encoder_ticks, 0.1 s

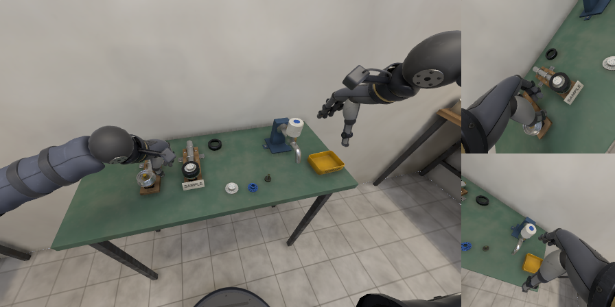R joints -6 120 15 124 93 -52 48, 467 -323 1104, 0 0 -100, 100 0 0, 96, tips 15 -12 123, 21 106 124, 4 106 125, -13 107 122, -28 104 102. L joints 71 51 -71 124 50 -79 53, 503 152 960, 2 5 -100, -96 30 0, 27, tips 15 -26 125, 23 -67 125, 6 -68 125, -10 -41 64, -21 -40 58. Torso joints 675. Base. Camera 130 -10 1388, 69 -8 -72, -12 -99 0
1985,3417,2215,3457,3101,1457,2597,96,15,-12,123,21,106,124,4,106,125,-13,107,122,-28,104,102,2851,2626,1236,3457,2623,1149,2646,27,15,-26,125,23,-67,125,6,-68,125,-10,-41,64,-21,-40,58,675,0,0,2048

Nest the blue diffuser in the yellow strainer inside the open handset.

1985,3417,2215,3457,3101,1457,2596,96,15,-12,123,21,106,124,4,106,125,-13,107,122,-28,104,102,2855,2527,1222,3451,2586,1091,2714,26,15,-26,125,23,-67,125,6,-67,125,-10,-40,65,-21,-39,59,675,0,0,2048
